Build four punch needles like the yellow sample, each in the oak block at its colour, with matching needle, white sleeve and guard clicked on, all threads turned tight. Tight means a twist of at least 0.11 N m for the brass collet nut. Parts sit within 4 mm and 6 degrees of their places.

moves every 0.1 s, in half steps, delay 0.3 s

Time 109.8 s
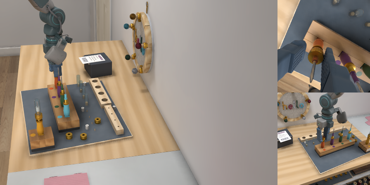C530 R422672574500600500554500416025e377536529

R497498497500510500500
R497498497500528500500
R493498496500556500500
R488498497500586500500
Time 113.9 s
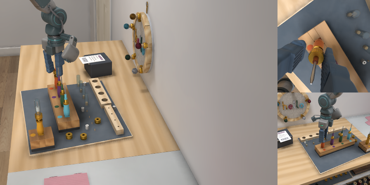C530 R423673575499600500587501451034e378537530

R504498499501472498500
R506500502500446500500
R504506507500418500500
R500510513500400500500
R496512513500392500500
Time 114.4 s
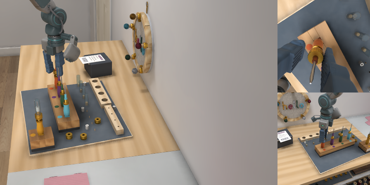C530 R424673575500600500593500464034e379537530

R492508512500390500500
R491504510501390498500
R490500507501390498500
R486498506500390500500
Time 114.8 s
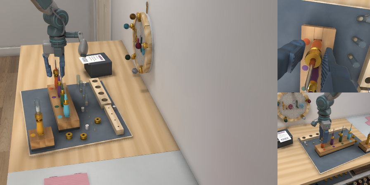C530 R424675578499600499593501537034e379540533

R484498504500390500500
R485498502502390501500
R484496497502390501500
R485496496500390500500
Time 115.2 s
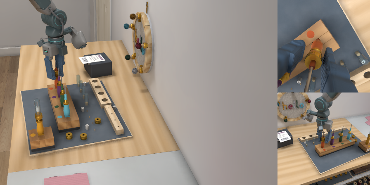C530 R422676580500600499536501593034e378540534

R486496492500388500500
R486498490500388500500
R487498486500390500500
R490496485500390500500
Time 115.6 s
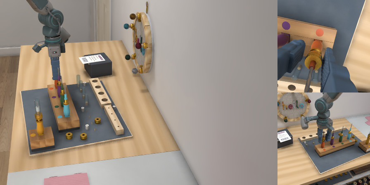C530 R419676580500600500455500589034e376538534

R492496483498390499500
R497498482498390499500
R501498484499390502500
R503498484499390502500
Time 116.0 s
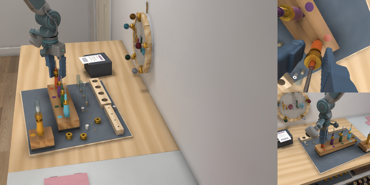C530 R417676578500600501407500537034e376537533

R504496485500390500500
R508496488498390499500
R510496488498390499500
R513498491500390500500
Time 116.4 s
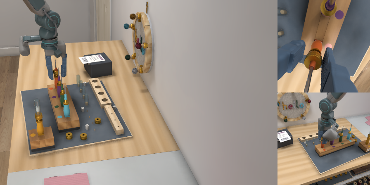C530 R417676575499600500415500447034e377536531

R512498493500392500500
R513498498501394498500
R510498501501412498500
R505496504500438500500
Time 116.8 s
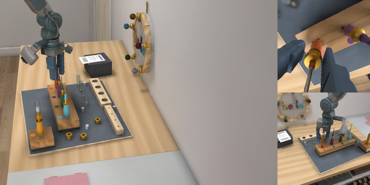C530 R420676573499600500471500404034e378537531

R501496504500464500500
hold
hold
hold
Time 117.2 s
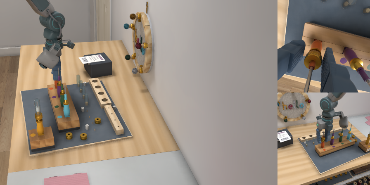C530 R422676573499600500535500406034e379537531

R499498498500500500466
hold
hold
hold
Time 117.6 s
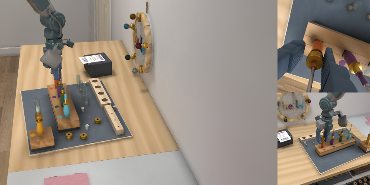C530 R422676574499600500540500409034e379538531

hold
hold
R497498497499510498500
R495498494499528498500
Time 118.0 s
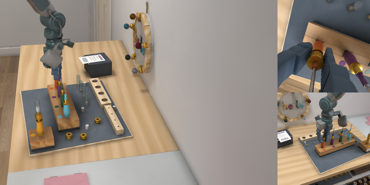C530 R422676574499600500541500409022e379538531

R493498494500554500500
R491498495500582500500
R488498497498602499500
R488498499498610499500
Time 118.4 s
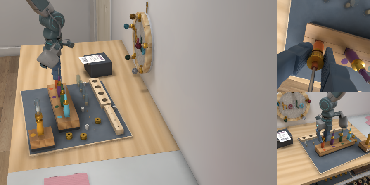C530 R421676574499600501521501402021e379537531

R489498501498612499500
R489498503498612501500
R491498504499612502500
R492498506499610502500
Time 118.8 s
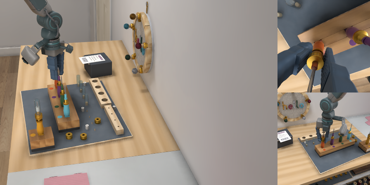C530 R419676574500600501446501416021e377537531

R494498507499610502500
R496498507499612502500
R496498507501612502500
R498498508502612501500
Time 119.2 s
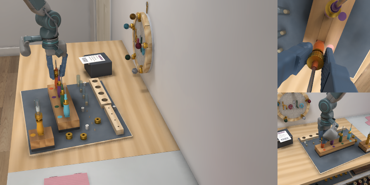C530 R418676576500600500402500483021e376537532

R502498507502612501500
R502498507501612502500
R505498506501612502500
R505498504502610501500
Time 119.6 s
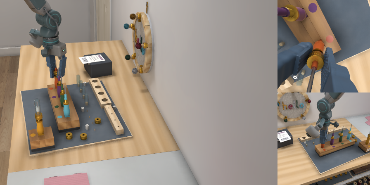C530 R418676578501600500421501561021e376538533

R508498502502610501500
R508498500504612501500
R509498498504612499500
R507498496502612499500
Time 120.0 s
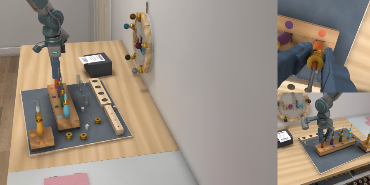C530 R420676579500600499490501600021e377539534

R506498493502612501500
R504498493502608501500
R500500494500592500500
R497500497500566500500
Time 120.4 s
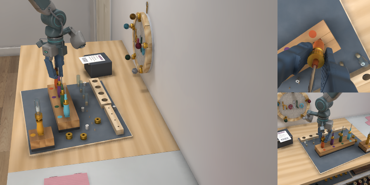C530 R423676578500600500566500575022e379539533

R497498503501540498500
hold
R496498507502508499500
hold
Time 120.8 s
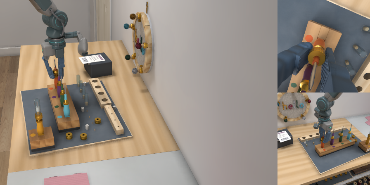C530 R424676577500600499593501536022e379540533

R498498506
R498498506502502499513
hold
hold
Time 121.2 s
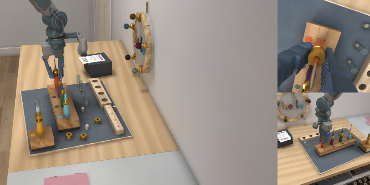C530 R423676577500600499594501534021e379540533

hold
hold
hold
R501492496
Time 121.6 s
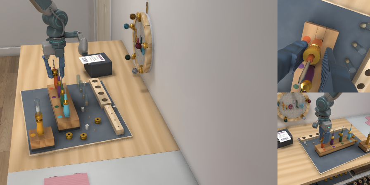C530 R424676578500600499594500533035e379540533

R503484497
R502466499
R500446500
R500426500
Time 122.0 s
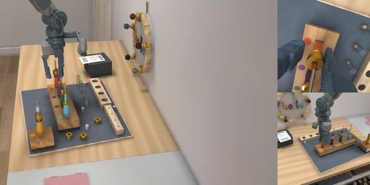C530 R423676578500600499594500533035e379539533

R499410498
R501406496
R502412492500496500500
R510430486499492502500
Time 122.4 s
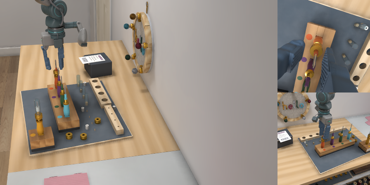C530 R424660578500600500594500533035e374532527

R522452475499488502500
R537476461500480500500
R546496449500468500500
R552514442500458500500
